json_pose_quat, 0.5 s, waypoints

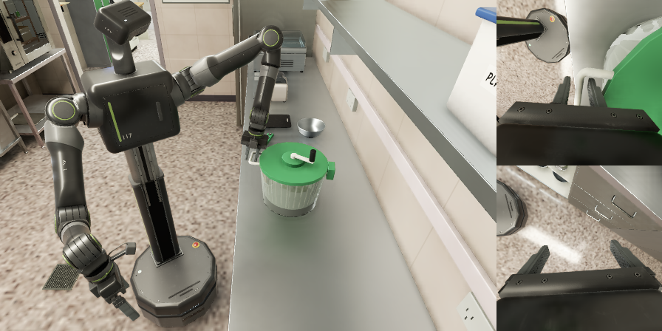R 636 -240 1099, 21 23 -95, 98 1 22, 110. L 268 396 1100, -5 -15 -99, 68 72 -14, 30. Camera 1174 -194 1888, -67 42 -61, 54 84 0
{"right": {"position": [0.636, -0.240, 1.099], "rotation": [0.004, -0.687, -0.709, -0.157], "gripper": 0.110}, "left": {"position": [0.268, 0.396, 1.100], "rotation": [0.007, 0.364, 0.928, -0.079], "gripper": 0.030}}

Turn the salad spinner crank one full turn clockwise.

{"right": {"position": [0.635, -0.239, 1.100], "rotation": [0.004, -0.687, -0.709, -0.158]}, "left": {"position": [0.281, 0.402, 1.144], "rotation": [-0.011, 0.382, 0.922, -0.058], "gripper": 0.000}}
